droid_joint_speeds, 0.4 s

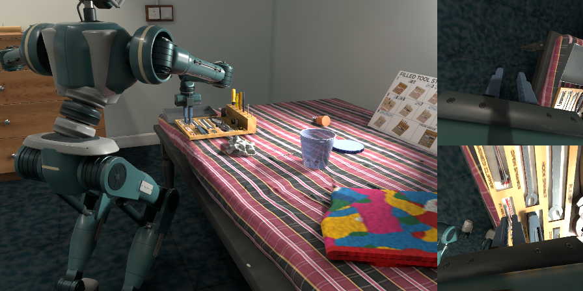R joints 69 24 -84 77 72 -83 15, 514 -106 64, 0 1 -100, 63 -78 -1, 9. L joints 56 68 -58 118 65 -82 85, 459 314 182, 34 0 -94, 60 -77 22, 28. Torso joints 200. Base. Camera -1064 -846 575, 88 33 -34, 35 -94 0

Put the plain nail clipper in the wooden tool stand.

[-0.08, -0.03, -0.03, -0.09, -0.05, 0.09, -0.08, 1.00, 0.00, 0.00, 0.00, 0.00, 0.00, 0.00, 0.00, 0.74, 0.000, 0.000, 0.000, 0.000]
